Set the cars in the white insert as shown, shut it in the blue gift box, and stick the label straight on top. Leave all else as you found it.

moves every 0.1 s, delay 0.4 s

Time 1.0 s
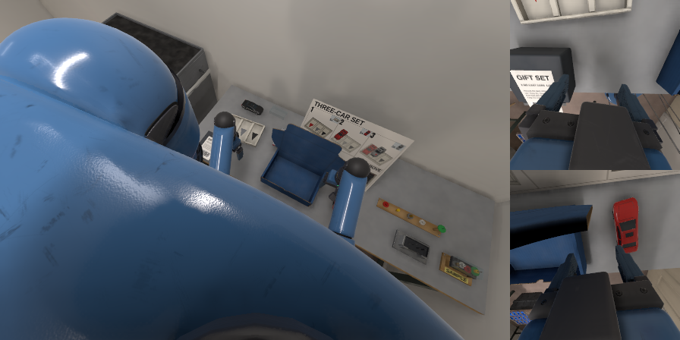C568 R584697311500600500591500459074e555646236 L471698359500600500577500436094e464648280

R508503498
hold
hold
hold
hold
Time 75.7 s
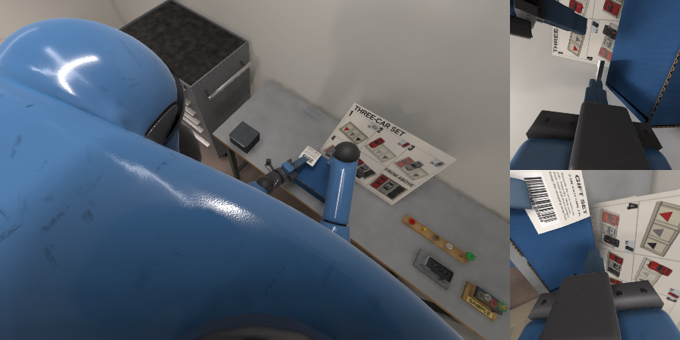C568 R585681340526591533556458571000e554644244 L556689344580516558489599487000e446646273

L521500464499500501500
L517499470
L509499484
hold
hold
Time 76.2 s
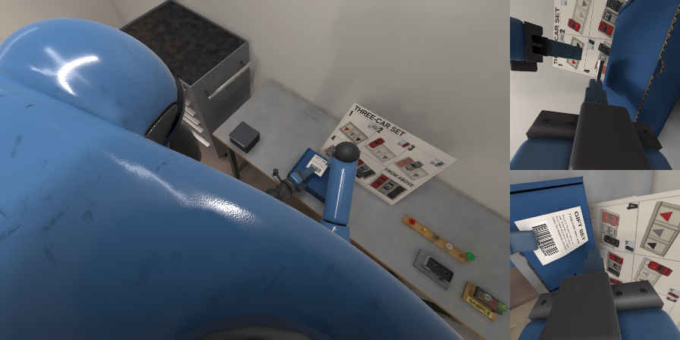C568 R585681340526591533556458571000e554644244 L564689330580516558489599487000e447646279

hold
hold
hold
L500499500
hold
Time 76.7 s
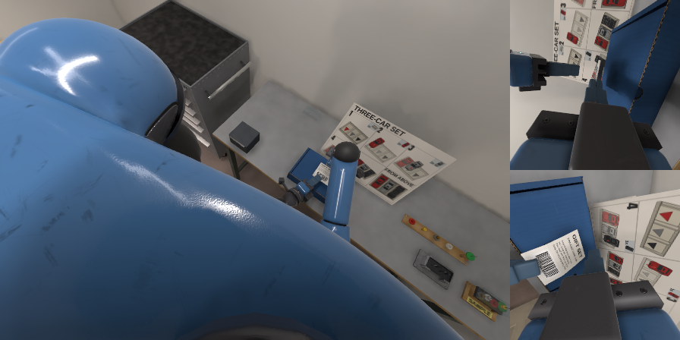C568 R585681340526591533556458571000e554644244 L569689322580517558489598486000e448647282

hold
R500502500 L500501500
R500513500 L501506501
R500526499 L501512501
R500532499 L502515502
R500532499 L502515502
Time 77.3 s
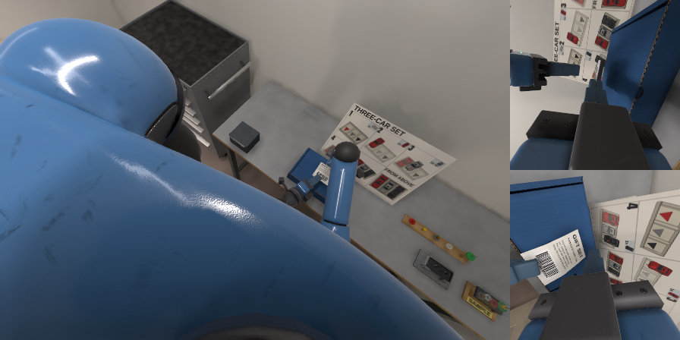C568 R585681340526591533556458571000e554644244 L569688322580517558489598486000e448647282

R500528499 L502515502
R500524499500501500500 L501515502
R500517500 L501509501
R500512500 L500503500500500499512
R500506500
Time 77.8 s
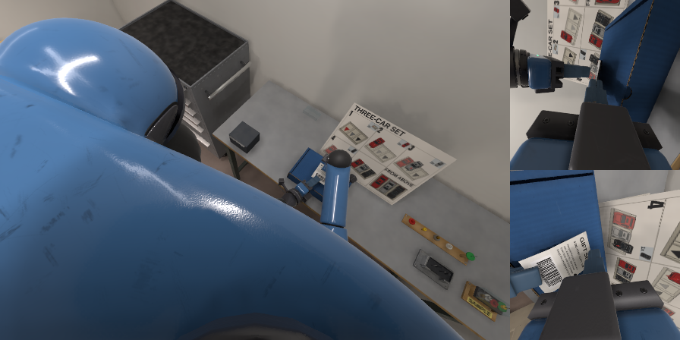C568 R585696340526591533556458571000e553644242 L569695323580517558489598486000e452648282

hold
hold
hold
hold
L499499499
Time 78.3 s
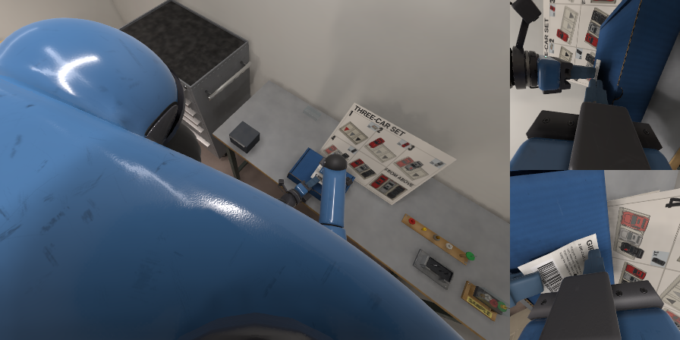C568 R586702340527590533557457570000e554644243 L570699324580516558490599487000e455648283

L495498493
L489497486500500501500
L484497481
R499502499 L485497481500500500512
R496497496 L484498480
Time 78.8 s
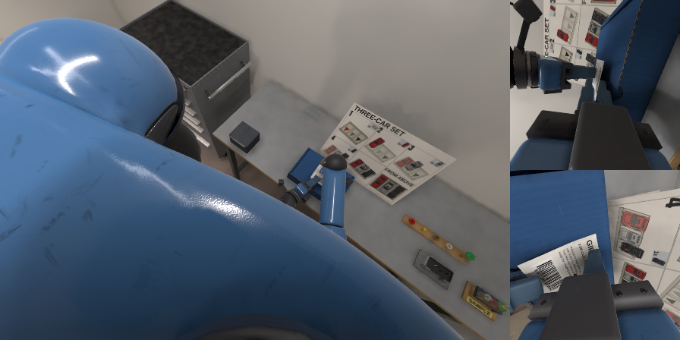C568 R585702340527591533557458571000e553644243 L570698324580516558490599487012e455648283

R492492490 L484499480
R488492485 L490499487
R486499481
R489506486
R495511493
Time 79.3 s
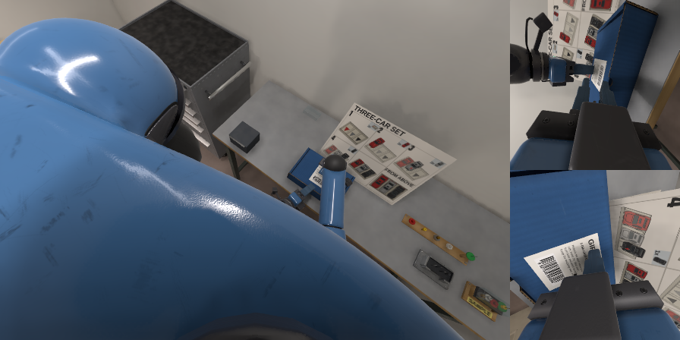C568 R584702339527591533557458571000e553644241 L561697313579517558489598486024e446647285

R498509498
hold
hold
R499502499 L500500500
R496496496
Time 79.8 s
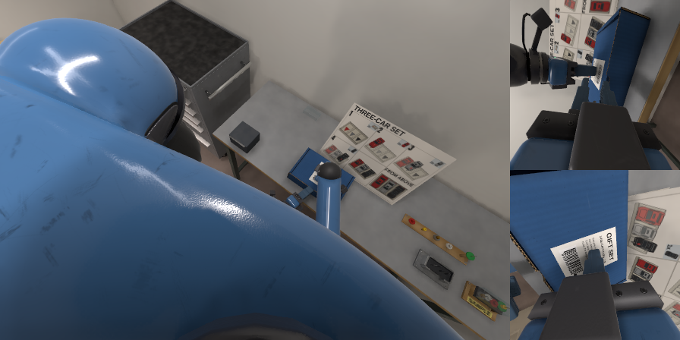C568 R579703333527590533557457570000e551646234 L559697311580517558489598487024e445646287

R492490490500500501500
R488492485
R486500481
R489507486
R495511493
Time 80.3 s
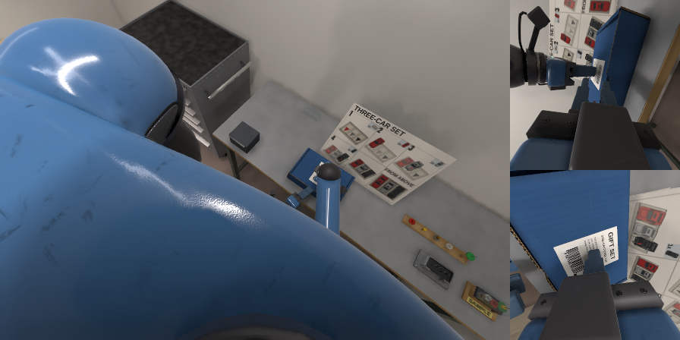C568 R578702331527591533557458571000e550647233 L559697311580517558489598486024e445646286

R499508498
hold
hold
R502487501 L501488500500500497505
R507472500500500500519 L501477500500500494510
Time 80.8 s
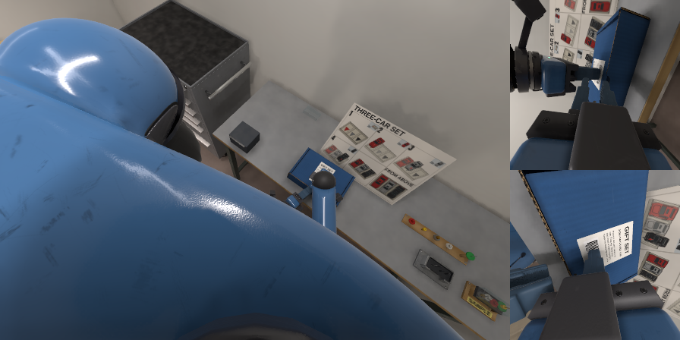C568 R573703325526591533557457570000e549648226 L560697311580517558489598487024e445646287

R520465496 L501472500499500494500
R533466490500500500537 L501472499499500494516
R540468487 L501472499499500493500
R542471487500500500540 L501472500499500493505
R538474489500500500531 L501472500500500494500
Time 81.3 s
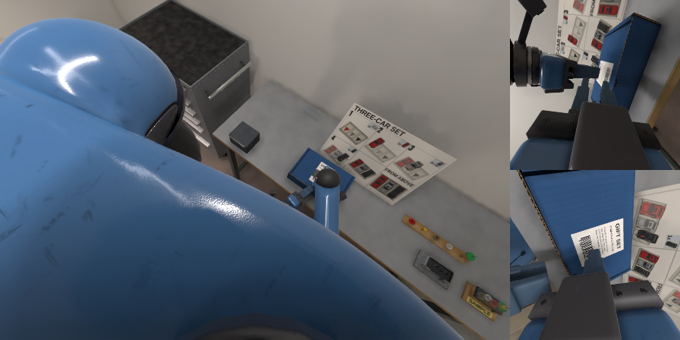C568 R574697324526591533557458570000e549648225 L560692311580513558493599486024e443646287

R530479491 L501472500500500494505
R517488495 L501473500499499493500
L500475500499499494500
L500485500500500496500
L500495500
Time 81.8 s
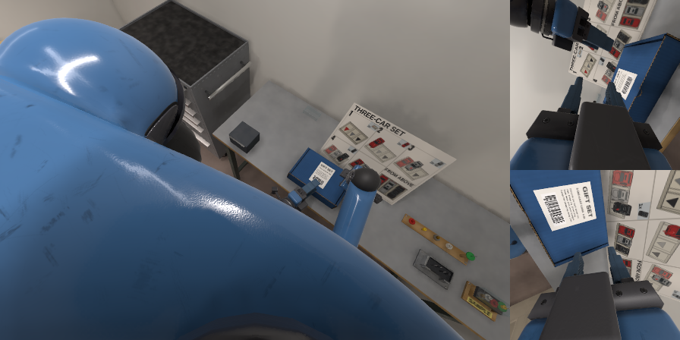C568 R596679318526591534557458570050e552648226 L560675311581504558506599484050e438645288

hold
hold
hold
hold
hold
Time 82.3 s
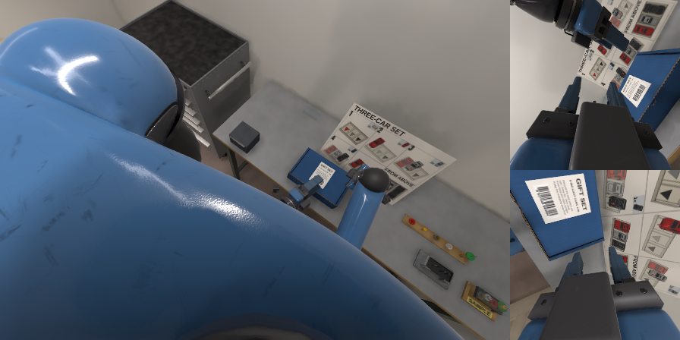C568 R599677317526591534557458571050e553648227 L560667311581499558513598483050e437644288

hold
hold
hold
hold
hold
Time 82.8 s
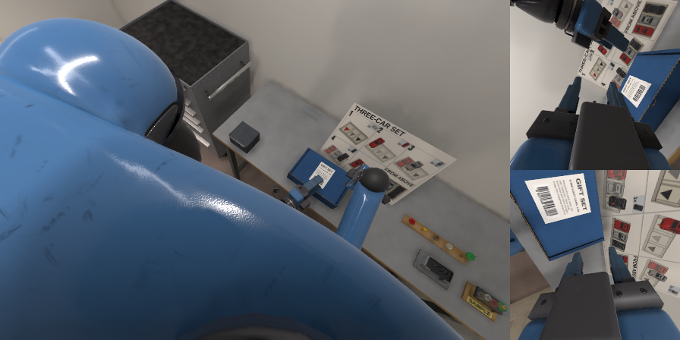C568 R599678317526591534557458571050e553648227 L560667311581499558513598484050e437644288

hold
hold
hold
hold
hold
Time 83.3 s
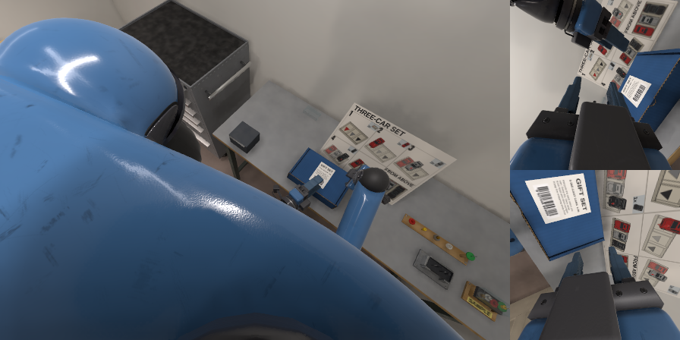C568 R599678317526591534557458570050e553648227 L560667311581499558513598484050e437644288

done
